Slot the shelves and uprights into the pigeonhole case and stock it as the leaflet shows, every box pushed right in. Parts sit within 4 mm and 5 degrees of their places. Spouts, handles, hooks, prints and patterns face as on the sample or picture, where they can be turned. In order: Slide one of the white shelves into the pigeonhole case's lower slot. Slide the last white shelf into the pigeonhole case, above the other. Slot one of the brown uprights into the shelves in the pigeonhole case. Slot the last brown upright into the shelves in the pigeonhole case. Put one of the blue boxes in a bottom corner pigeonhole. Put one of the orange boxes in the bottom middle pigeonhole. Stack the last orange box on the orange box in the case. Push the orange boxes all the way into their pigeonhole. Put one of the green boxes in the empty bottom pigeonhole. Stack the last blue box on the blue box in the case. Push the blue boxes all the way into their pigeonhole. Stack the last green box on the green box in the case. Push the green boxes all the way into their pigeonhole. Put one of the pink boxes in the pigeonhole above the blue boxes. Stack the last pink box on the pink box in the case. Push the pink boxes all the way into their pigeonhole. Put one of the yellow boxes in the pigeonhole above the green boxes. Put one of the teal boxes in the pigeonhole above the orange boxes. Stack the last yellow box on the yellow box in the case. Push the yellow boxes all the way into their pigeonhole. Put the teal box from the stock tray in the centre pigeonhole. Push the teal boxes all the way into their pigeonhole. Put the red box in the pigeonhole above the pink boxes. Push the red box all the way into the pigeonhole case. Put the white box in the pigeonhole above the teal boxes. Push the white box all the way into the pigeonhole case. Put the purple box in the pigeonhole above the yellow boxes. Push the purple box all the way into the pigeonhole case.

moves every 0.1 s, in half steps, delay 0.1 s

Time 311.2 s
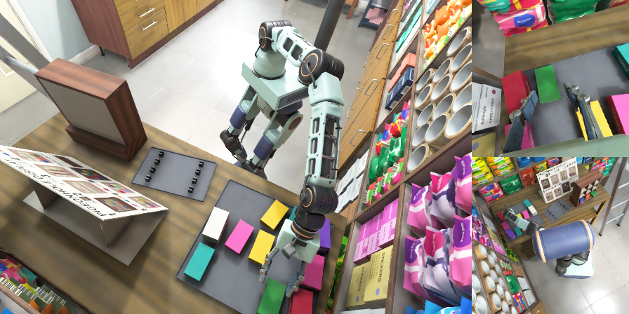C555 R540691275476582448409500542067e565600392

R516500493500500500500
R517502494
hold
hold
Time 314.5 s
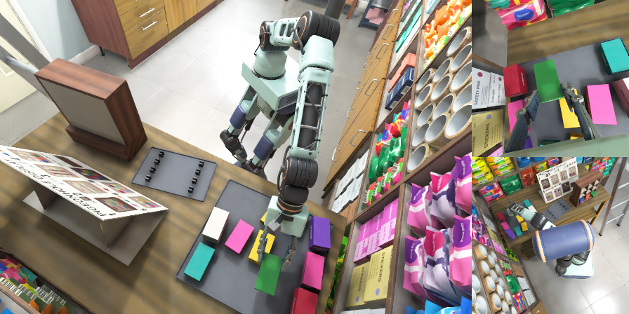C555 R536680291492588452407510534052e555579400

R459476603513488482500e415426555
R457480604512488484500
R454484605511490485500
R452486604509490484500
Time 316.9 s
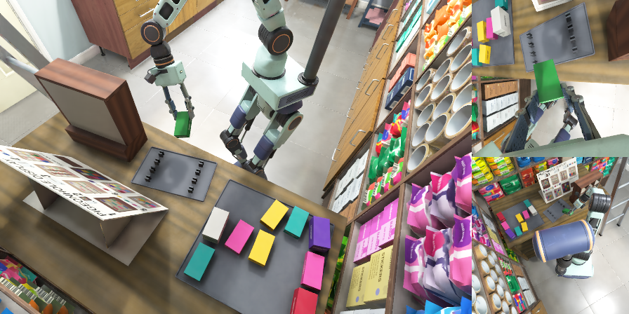C555 R460667415525591468407532518052e504545462

R418500575497504510500
R414502573496506511500
R414502570494506510500
R412502569493506512500
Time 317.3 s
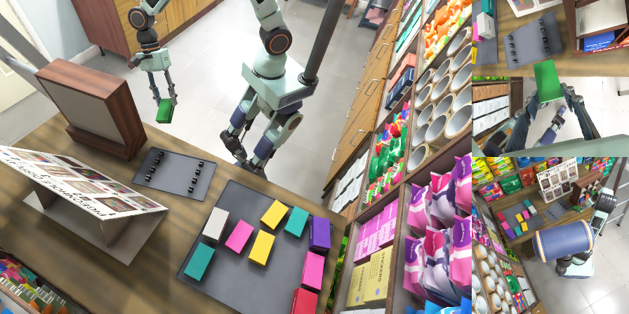C555 R442667431518592464406526520052e498547469

R408502567492508514500
R407502562492510514500
R402504562491510516500
R403504557490510517500
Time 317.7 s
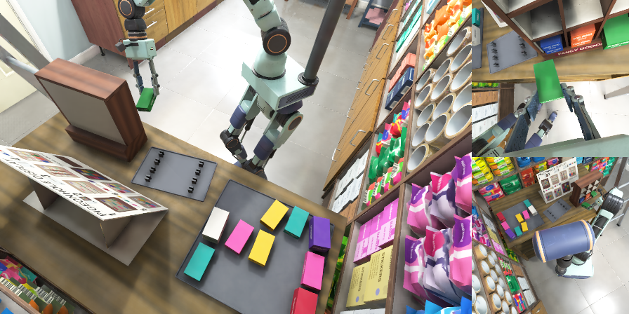C555 R422668446507590458405519525052e490553477

R400504554491510520500
R397504547491512520500
R395504539489512519500e463544529
R401504528487510518500e465544526
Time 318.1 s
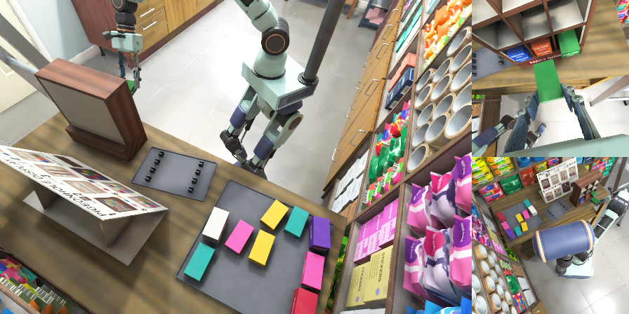C555 R400669457492587452405508531052e482560485

R424504512490508517500
R449502501493508512500
R476500493
hold
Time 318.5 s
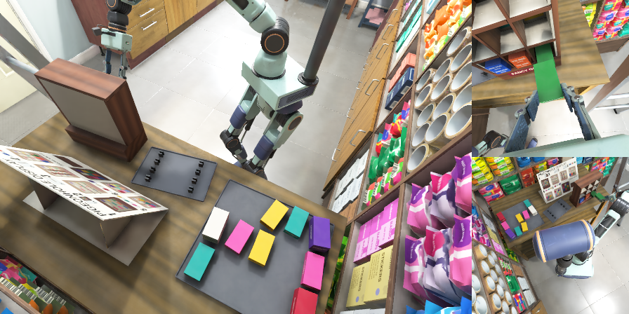C555 R385670460481583447407501536052e476568489

hold
R501498498501500503500
hold
hold
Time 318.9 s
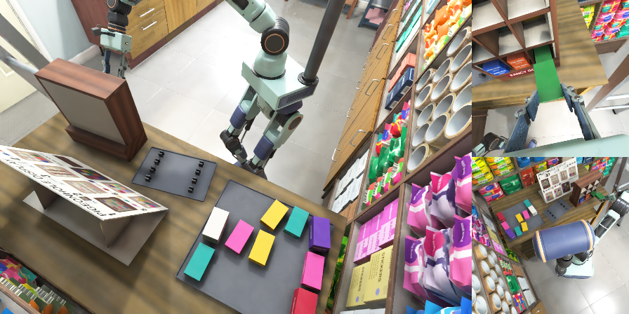C555 R385670460480582447407500536052e476568489

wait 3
R497502489498500499500
R491502476
R484504456498502499500
R480504442498502499500
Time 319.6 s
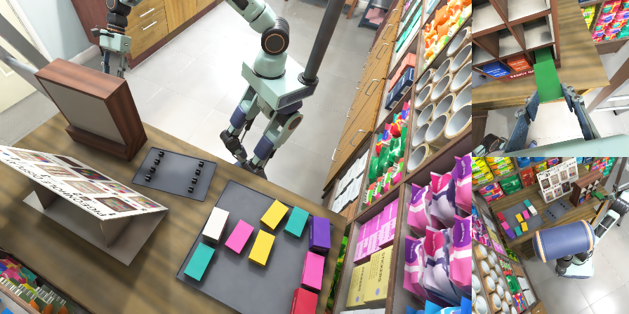C555 R384670457480582447407501536052e475569488

R477504439
R476502440
R478500441
R479500444
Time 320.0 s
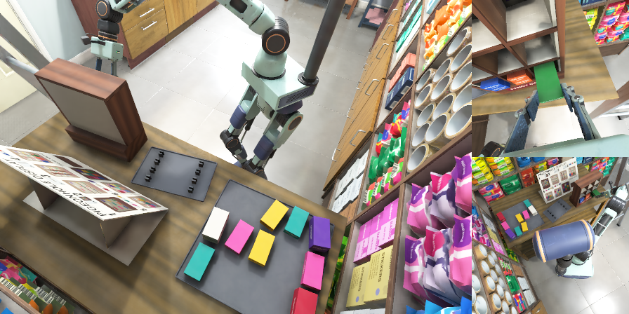C555 R379671445480582446407502537052e472573482

R484504456
R489506471
R495508488
R498508496
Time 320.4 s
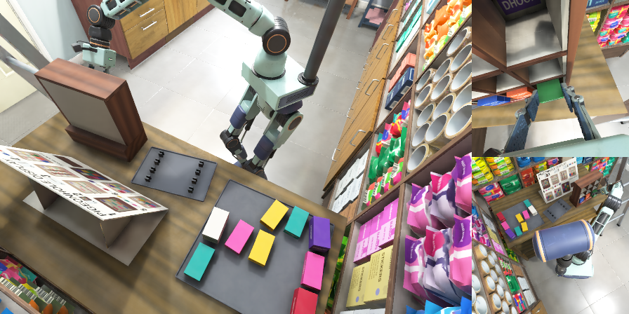C555 R376672435480582447407502537052e469576477

hold
R500502500
hold
hold
